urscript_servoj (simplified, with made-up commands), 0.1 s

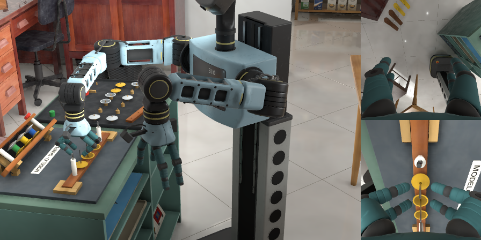R joints 92 30 -97 81 93 -85 93, 538 -133 70, 0 0 -100, 74 -67 0, 32, tips 19 -25 109, 19 24 109, -19 25 109, -19 -24 109. L joints 125 54 -110 68 -74 105 -77, 519 403 276, 0 0 -100, 0 -100 0, 112, tips 19 66 131, 19 -66 131, -19 -66 131, -19 66 131. Torso joints 603. Base. Camera 1031 1414 947, -45 -78 -43, -86 50 -2
right: servoj([1.6089, 0.5292, -1.6847, 1.4167, 1.6158, -1.4804, 1.6236])
right: rq_move(181)
right: set_thumb([0.019, -0.025, 0.109])
right: set_index([0.019, 0.024, 0.109])
right: set_middle([-0.019, 0.025, 0.109])
right: set_ring([-0.019, -0.024, 0.109])
left: servoj([2.1868, 0.9351, -1.9280, 1.1875, -1.2961, 1.8412, -1.3451])
left: rq_move(0)
left: set_thumb([0.019, 0.066, 0.131])
left: set_index([0.019, -0.066, 0.131])
left: set_middle([-0.019, -0.066, 0.131])
left: set_ring([-0.019, 0.066, 0.131])
set_torso([0.603])
set_base([0.000, 0.000, 0.0000])

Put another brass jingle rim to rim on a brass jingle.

right: servoj([1.6669, 0.6410, -1.6481, 1.5377, 1.6470, -1.5530, 1.6325])
right: rq_move(179)
right: set_ring([-0.019, -0.025, 0.109])
left: servoj([2.1876, 0.9356, -1.9277, 1.1892, -1.2962, 1.8415, -1.3438])
set_base([0.000, 0.000, 0.0002])
